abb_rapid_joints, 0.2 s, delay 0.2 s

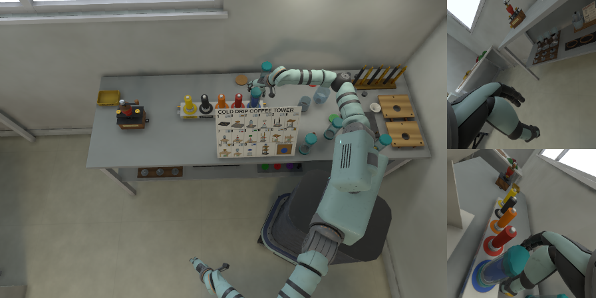R joints 51 74 -32 99 85 -79 58, 579 -363 178, -1 0 -100, 100 -1 -1, 67, tips 13 0 105, 18 79 105, 3 79 105. L joints 9 89 -32 98 81 -23 18, 434 492 -3, -1 0 -100, -99 13 1, 51, tips 13 -8 105, 18 -71 106, 4 -71 105. Torso joints 206. Base. Camera 317 466 1419, 19 -35 -92, -88 -47 -1
T_ROB_R: MoveAbsJ [50.8,74.5,-32.1,99.0,84.6,-79.5,57.7], vmax, fine, tool0;
T_ROB_R: g_MoveTo 66.7;
T_ROB_R: Set_thumb [13.0,-0.3,104.6];
T_ROB_R: Set_index [18.2,79.0,105.1];
T_ROB_R: Set_middle [3.3,79.0,105.1];
T_ROB_L: MoveAbsJ [8.6,89.2,-32.3,97.7,81.2,-23.4,17.6], vmax, fine, tool0;
T_ROB_L: g_MoveTo 50.9;
T_ROB_L: Set_thumb [12.9,-7.5,104.7];
T_ROB_L: Set_index [17.8,-71.1,105.6];
T_ROB_L: Set_middle [3.8,-70.9,105.4];
Set_torso [206.0];
Set_base [0.0,0.0,0.0];

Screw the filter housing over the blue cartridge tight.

T_ROB_R: MoveAbsJ [51.9,68.9,-25.6,79.5,119.0,-84.2,-9.6], vmax, fine, tool0;
T_ROB_R: Set_thumb [13.0,-0.1,104.6];
T_ROB_R: Set_index [18.2,79.0,105.0];
T_ROB_R: Set_middle [3.3,78.8,105.1];
T_ROB_L: MoveAbsJ [8.7,89.2,-32.3,97.6,81.2,-23.5,17.5], vmax, fine, tool0;
T_ROB_L: Set_thumb [13.0,-7.6,104.7];
T_ROB_L: Set_index [17.8,-71.6,105.6];
T_ROB_L: Set_middle [3.9,-71.0,105.4];
